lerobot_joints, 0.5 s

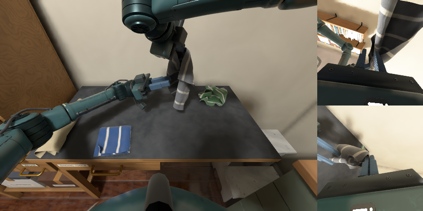R joints 127 7 -108 92 72 -101 20, 539 -68 1154, 70 -48 -53, 44 -29 85, 2. L joints 65 25 -77 67 4 64 -108, 520 -30 1040, -16 -93 34, 99 -17 0, 23. Torso joints 354. Base. Head 0 42. Camera 113 0 1289, 74 0 -67, 0 -100 0
{"right_j1.pos": 126.6, "right_j2.pos": 7.4, "right_j3.pos": -107.6, "right_j4.pos": 91.9, "right_j5.pos": 72.3, "right_j6.pos": -100.6, "right_j7.pos": 19.6, "right_grip.pos": 2, "left_j1.pos": 65.4, "left_j2.pos": 24.9, "left_j3.pos": -76.8, "left_j4.pos": 66.6, "left_j5.pos": 4.4, "left_j6.pos": 64.1, "left_j7.pos": -108.3, "left_grip.pos": 21, "t1.pos": 354.1, "forward.pos": 0.0, "left.pos": 0.0, "turn_left.pos": 0.0, "pan.pos": 0.1, "tilt.pos": 42.1}

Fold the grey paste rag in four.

{"right_j1.pos": 126.5, "right_j2.pos": 7.4, "right_j3.pos": -107.6, "right_j4.pos": 92.0, "right_j5.pos": 72.2, "right_j6.pos": -100.6, "right_j7.pos": 19.7, "right_grip.pos": 4, "left_j1.pos": 64.8, "left_j2.pos": 24.3, "left_j3.pos": -77.4, "left_j4.pos": 66.6, "left_j5.pos": 4.5, "left_j6.pos": 63.7, "left_j7.pos": -109.4, "left_grip.pos": 21, "t1.pos": 354.6, "forward.pos": 0.0, "left.pos": 0.0, "turn_left.pos": 0.0, "pan.pos": 0.0, "tilt.pos": 42.1}
